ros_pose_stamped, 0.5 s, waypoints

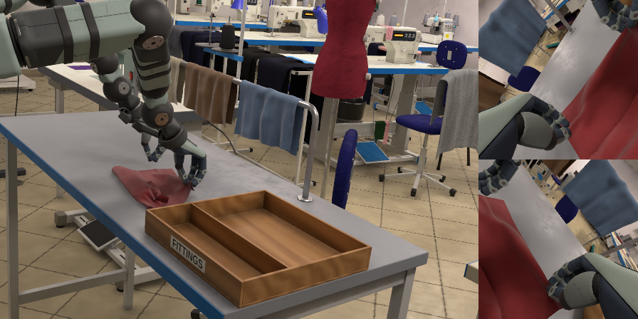R 579 -109 867, 2 0 -100, 100 4 2, 0, tips 13 37 103, 18 47 104, 3 46 104, -11 43 102. L 596 85 862, -1 0 -100, -97 25 1, 0, tips 12 -34 104, 18 -45 105, 3 -45 105, -11 -46 102. Base. Camera -175 -1245 1354, 59 75 -30, 80 -60 9
right_pose: {position: {x: 0.5791, y: -0.1088, z: 0.8668}, orientation: {x: 0.693, y: 0.721, z: 0.009, w: 0.007}}
right_gripper: {position: 0.0000}
right_thumb: {thumb_x: 0.0130, thumb_y: 0.0367, thumb_z: 0.1026}
right_index: {index_x: 0.0179, index_y: 0.0466, index_z: 0.1044}
right_middle: {middle_x: 0.0033, middle_y: 0.0462, middle_z: 0.1038}
right_ring: {ring_x: -0.0107, ring_y: 0.0434, ring_z: 0.1022}
left_pose: {position: {x: 0.5963, y: 0.0851, z: 0.8624}, orientation: {x: 0.611, y: -0.792, z: -0.001, w: 0.005}}
left_gripper: {position: 0.0000}
left_thumb: {thumb_x: 0.0124, thumb_y: -0.0338, thumb_z: 0.1040}
left_index: {index_x: 0.0177, index_y: -0.0450, index_z: 0.1050}
left_middle: {middle_x: 0.0031, middle_y: -0.0451, middle_z: 0.1049}
left_ring: {ring_x: -0.0108, ring_y: -0.0456, ring_z: 0.1024}
base: {forward: 0.0000, left: 0.0000, turn_left: 0.000}

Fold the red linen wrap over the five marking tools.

right_pose: {position: {x: 0.5738, y: -0.1079, z: 0.8763}, orientation: {x: 0.693, y: 0.721, z: 0.020, w: 0.017}}
right_thumb: {thumb_x: 0.0139, thumb_y: 0.0440, thumb_z: 0.0992}
right_index: {index_x: 0.0175, index_y: 0.0415, index_z: 0.1021}
right_middle: {middle_x: 0.0034, middle_y: 0.0447, middle_z: 0.1031}
right_ring: {ring_x: -0.0107, ring_y: 0.0433, ring_z: 0.1022}
left_pose: {position: {x: 0.6116, y: 0.0842, z: 0.8707}, orientation: {x: 0.570, y: -0.822, z: -0.002, w: 0.005}}
left_gripper: {position: 0.0135}
left_thumb: {thumb_x: 0.0124, thumb_y: -0.0270, thumb_z: 0.1040}
left_index: {index_x: 0.0177, index_y: -0.0517, index_z: 0.1050}
left_middle: {middle_x: 0.0031, middle_y: -0.0519, middle_z: 0.1048}
left_ring: {ring_x: -0.0108, ring_y: -0.0515, ring_z: 0.1024}
base: {forward: 0.0001, left: 0.0002, turn_left: 0.000}
